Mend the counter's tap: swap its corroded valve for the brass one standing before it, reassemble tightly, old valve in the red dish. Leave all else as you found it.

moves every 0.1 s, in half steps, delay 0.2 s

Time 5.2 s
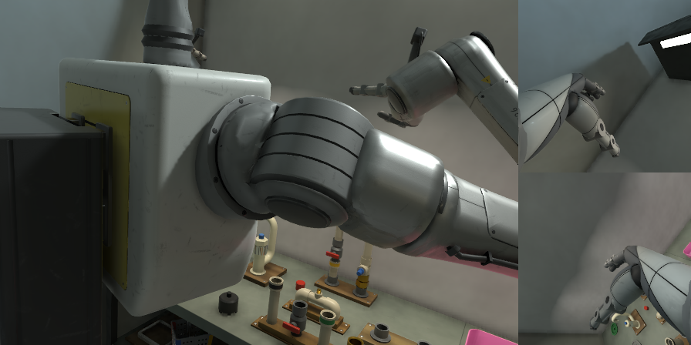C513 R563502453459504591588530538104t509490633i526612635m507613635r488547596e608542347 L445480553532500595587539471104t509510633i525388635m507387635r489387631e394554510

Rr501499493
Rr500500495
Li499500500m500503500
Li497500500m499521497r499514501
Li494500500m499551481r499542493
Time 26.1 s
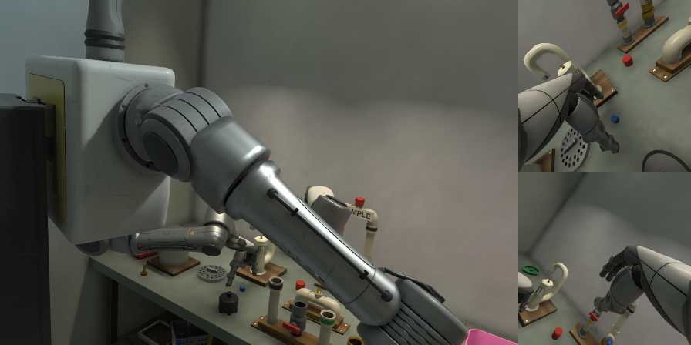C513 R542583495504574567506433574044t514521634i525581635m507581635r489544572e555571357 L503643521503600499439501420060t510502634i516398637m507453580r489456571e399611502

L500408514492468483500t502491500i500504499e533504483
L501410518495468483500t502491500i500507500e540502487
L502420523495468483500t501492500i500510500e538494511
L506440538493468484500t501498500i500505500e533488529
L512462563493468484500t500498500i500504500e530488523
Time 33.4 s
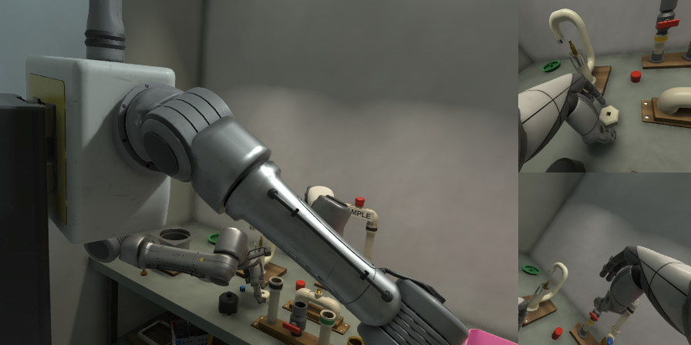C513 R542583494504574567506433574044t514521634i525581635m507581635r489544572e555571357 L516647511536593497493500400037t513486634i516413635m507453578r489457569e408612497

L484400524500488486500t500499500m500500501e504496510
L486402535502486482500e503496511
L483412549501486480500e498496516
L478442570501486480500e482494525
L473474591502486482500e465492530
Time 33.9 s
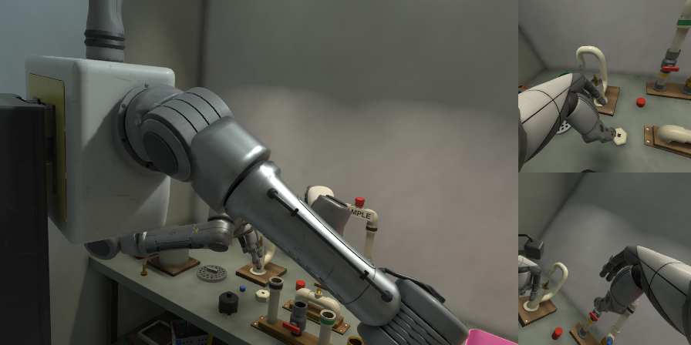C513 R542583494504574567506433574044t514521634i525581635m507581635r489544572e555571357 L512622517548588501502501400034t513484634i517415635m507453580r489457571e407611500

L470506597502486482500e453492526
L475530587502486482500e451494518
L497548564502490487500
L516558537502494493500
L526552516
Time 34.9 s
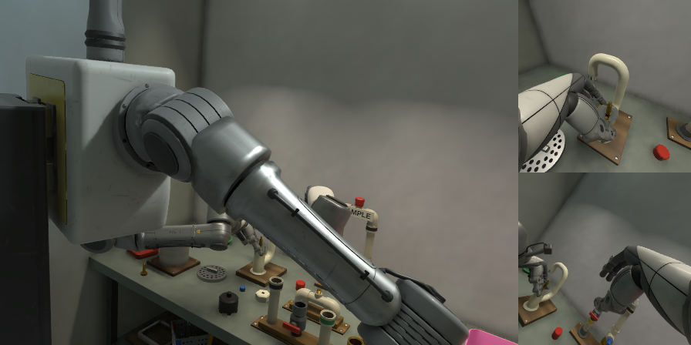C513 R542583495504574567506433574044t514521634i525581635m507581635r489544572e555571357 L513630544562578510516500401033t513484634i516415635m507453580r489457571e400610504

Li500502500
Lt501497500i500505500
L500498500
Lt501497500i500505500
Lt501497500i500505500
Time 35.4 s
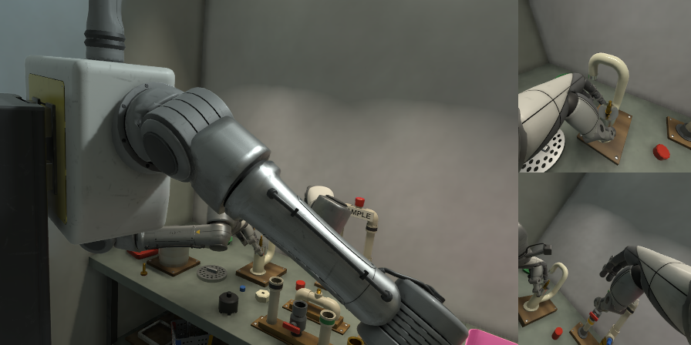C513 R542583495504574567506433574044t514521634i525581635m507581635r489544572e555571357 L513630544562578510516500401029t513482634i517419635m507453580r489457571e400610504

Li500505500
Lt501497500i500505500
L497496500t501496500i500505500
L497482500i500502500e503496509
L497464500i500504499e507494513
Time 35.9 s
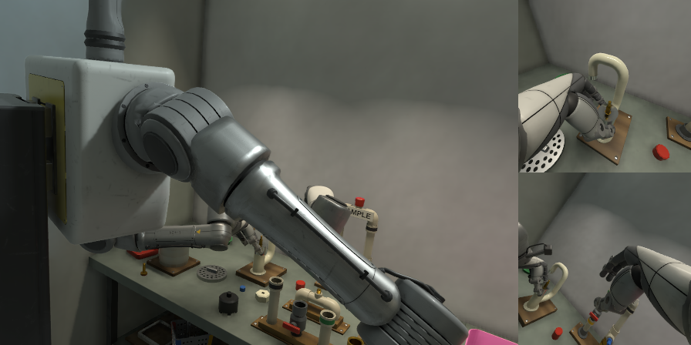C513 R542583495504574567506433574044t514521634i525581635m507581635r489544572e555571357 L513630544562578510516500401023t514478634i517425636m507453580r489457571e400610504

L499442499t500490498i501511497m500500497r500500498e514494515
L497426497t501484497i502517496r500500497e521494516
L493430493t501483497i502516496m500500496r500500497e518496513
L486444485t501482496i502517495m500500497r500500497e510498505
L471468467t501482496m500500497r500500497e490506487
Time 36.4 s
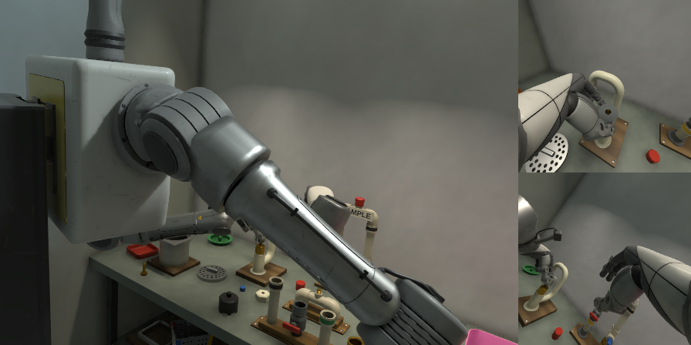C513 R542583495504574567506433574044t514521634i525581635m507581635r489544572e555571357 L512616544562578510516500401021t514477634i517427635m507453577r489456568e403609508

L455488446t501482496m500500497r500500497e470512471
R496498498 L441496429t501482496m500500497r500499497e454516458
L434502419t501482496m500500497r500499497e446514452
L436520420t501482496m500500497r500499497e436512447
L441542426t501482496m500500497e431508447
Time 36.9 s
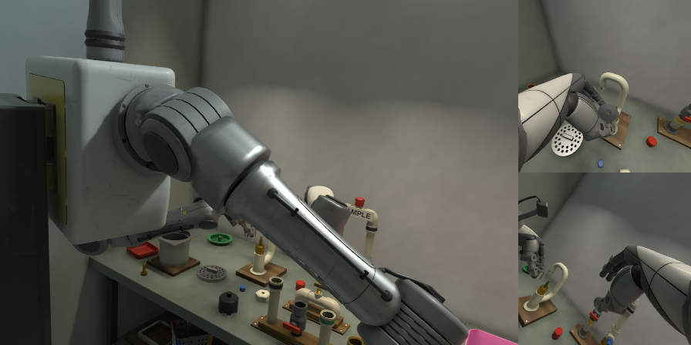C513 R542583494504574567506433574044t514521634i525581635m507581635r489544572e555571357 L500611529562578510516500401021t514477634i516427635m507453572r489456563e394612499

L455568444t501482496m500499498r500499498e430502456
L467588462t501482496m500499498e439498467
L478600474t501482496m500499499r500498499e450496476
L481602480t501482496m500499499e461494482
L484596483t501482496e471494486
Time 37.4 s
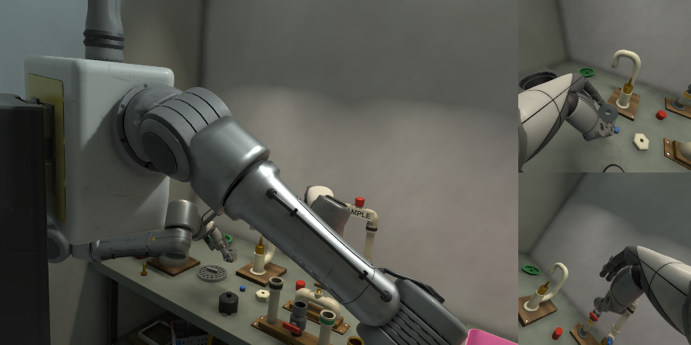C513 R542583494504574567506433574044t514521634i525581635m507581635r489544572e555571357 L489631515562578510516500401021t514477634i516427635m507452568r489454560e377612488

L486586485t501482496e481498488
L490566490t501482496e490500493
L493542496t500482496e497500497
L496520498t500482496
Lt500482496
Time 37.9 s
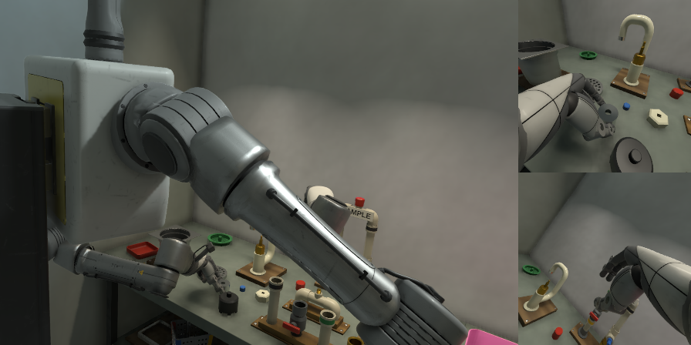C513 R542583495504574567506433574044t514521634i525581635m507581635r489544572e555571357 L487651512562578510516500401022t514477634i516427635m507451568r489453560e373612486

Lt500482496
Lt500482496i503517496
R496500501500502500500 Lt500487497i502513497
R488508517496510504500 Lt500496499i500504499
R478516532488518508500 Lt500501500i499500500
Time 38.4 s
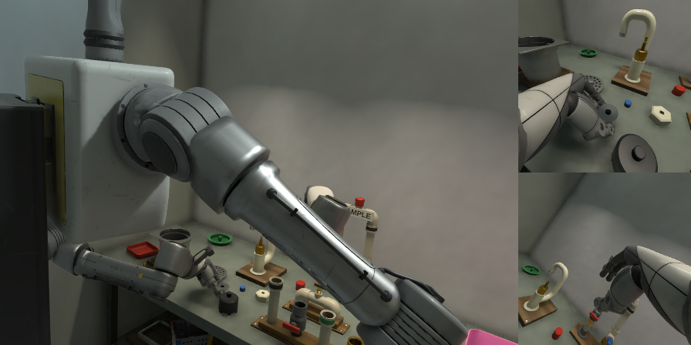C513 R542584495505574567506433574044t514521634i525581635m507581635r489544572e554571357 L487652512562578510516500401022t514477634i517427635m507451568r489453560e373611485

R470520544484526509500 L499500501i500499500
R467526550483530511500 Lt500501500
R466526551481532512500 Li500499500
R466526551481532512500e479532606 Lt500503500i500497500
R469526551481532512500e473530608 Lt499506500i500491500m500501504r500501503
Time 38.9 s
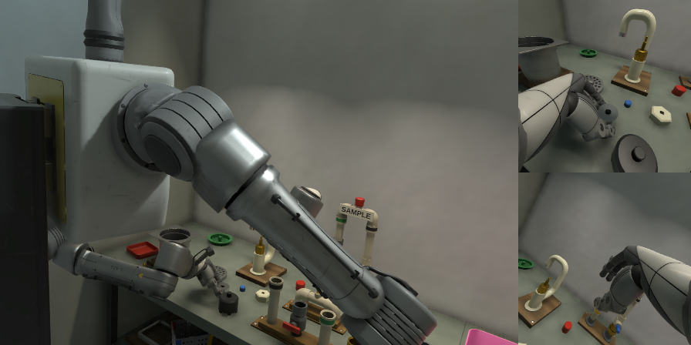C513 R535591507511584553534447578044t514521634i525581635m507581635r489544572e552580377 L487652512562578510516500401025t514479634i516424635m507451568r489453560e373612485

R469528551481532512500e463530609 L496496498m500501506r500503506
R467528553481532512500e455526609 L486478497t500502500m500500506r500503507
R467526553481532512500e449520606 L475458494501498499500t500499500m500500507r500502507
R467526550481532512500e446514603 L465446486500494497500m499500506
R467526550483532511500 L460442478502488496500m499501504r500500503
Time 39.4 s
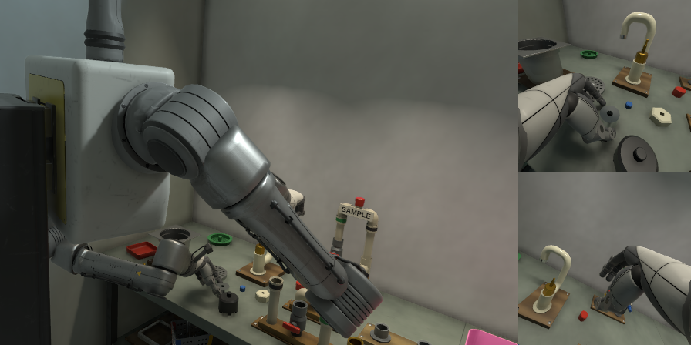C513 R527600521513593533562466571044t514521634i525581635m507581635r489544572e542587406 L483646511562577511517500401033t513484634i516416635m507452577r489457569e370611485

R470526550483532511500 L464450471502480496500m500501502
R472526552481532512500 L471462469503476494500m500500501e500504448
R473528550481532512500 L480472473503478494500e504504458
R473528550484530512500 L485480478502484496500
R472528552484530512500e443470582 L493488487500492497500
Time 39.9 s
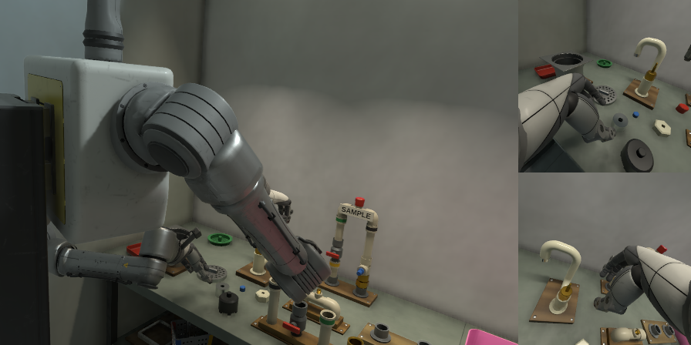C513 R519608534508599513583486553044t514521634i525581635m507581635r489544572e525588432 L475635505563574523534500406033t513483634i516416635m506453580r489456571e366611473

R472530549483530511500e460452582
R476538539486524508500e477450566
R485546528490518507500e489458546
R495550513496510504500e504470524
R500548500e515482508
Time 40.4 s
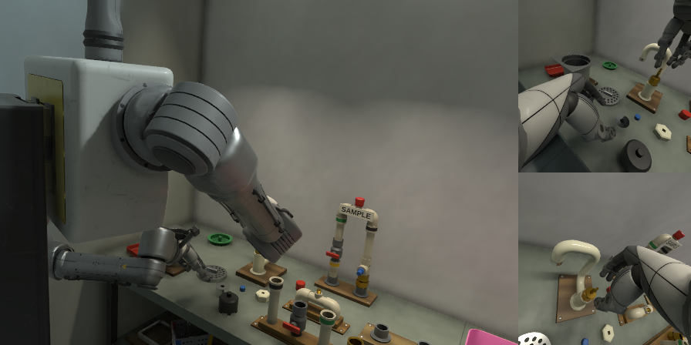C513 R513618545501600499594499535044t514521634i525581635m507581635r489544572e515577451 L474634505563574524536500407033t513483634i516416635m506453580r489456571e367611471

R502530496e514490500
hold
R497498497501500501500
R497498497
hold
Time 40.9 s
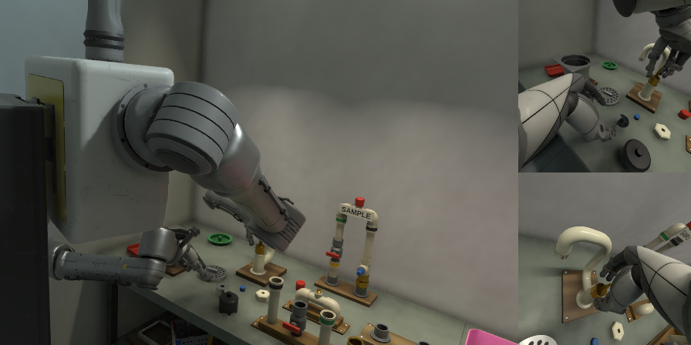C513 R513625545501600499594500534044t514521634i525581635m507581635r489544572e517575452 L474634505563574524536500407033t513483634i516416635m506453580r489456571e367611471

hold
R502498496 L502498496
R503498494
L502500496
hold
L500498497
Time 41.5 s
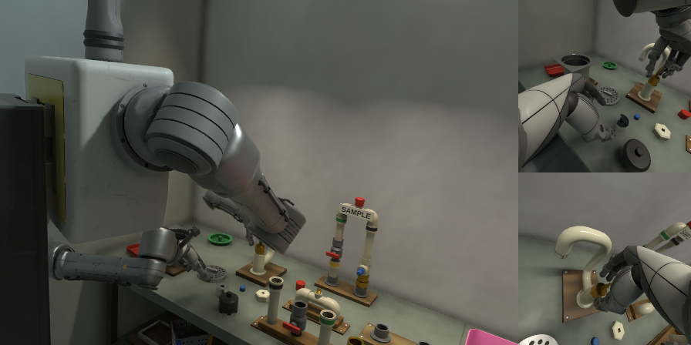C513 R514625545500600500594500534044t514521634i525581635m507581635r489544572e517575451 L474634504563574524536500407033t513483634i516416635m506453580r489456571e367611471

hold
R500500497t500503500i500497500m500497500
R500504497500498500500t501504500i500495500m500496500e507494502
R500508497500496500500t501504500i500495500m500496500e511490500
R502510496t501503500i500495500m500496500e511490500
R502510496500498500500t500503500i500495500m500496500e510492499
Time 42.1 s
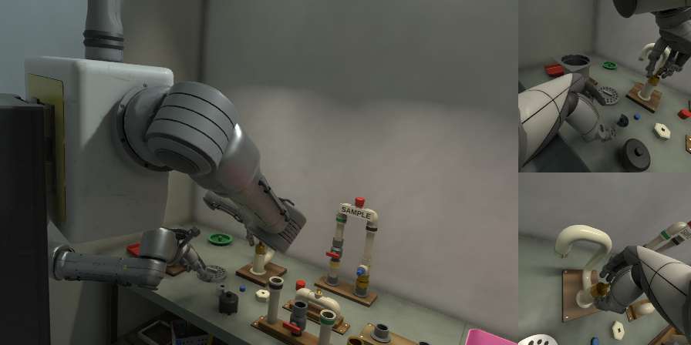C513 R514626545500600500594500535037t514524634i525577635m507578635r489544572e519574451 L475634504563574524536500407033t513483634i516416635m506453580r489456571e367611471

R502510496t500503500i500495500m500496500e511492500
R502510496500498500500t500503500i500495500m500496500e511490500
R502510496500496500500t500503500i500495500m500496500e511490500
R499506496501476501500t500499500i500499500m500496500e529490489
R500502497501444501500i500501500m500499500
